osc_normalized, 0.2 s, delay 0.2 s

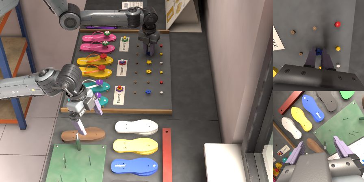R 545 -89 1005, 23 8 -97, 1 -100 -8, 94. L 428 563 834, 0 0 -100, 99 13 0, 21. Base. Camera 1195 -847 2080, -37 62 -69, 87 50 -1

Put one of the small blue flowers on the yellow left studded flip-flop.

[0.000, 0.000, 0.000, 0.000, 0.000, 0.000, -1.00, -0.019, -0.020, 0.072, 0.000, -0.002, 0.034, 0.67, 0.000, 0.000, 0.000]
